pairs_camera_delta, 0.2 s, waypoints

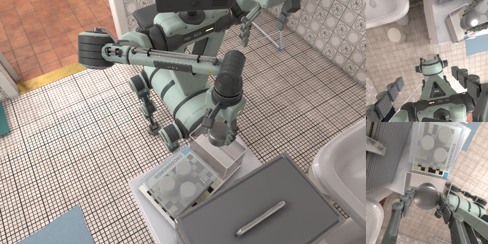R 101 26 770, 1 55 83, -69 -60 40, 59. L 219 -239 771, 0 56 83, -86 43 -28, 116. Camera 1671, -1 -55 -83

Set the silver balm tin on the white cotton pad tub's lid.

R: position x=-18 y=+16 z=-10 rotation rx=+0.1 ry=+0.0 rz=+0.1 grip=-10 | L: position x=+0 y=+0 z=+0
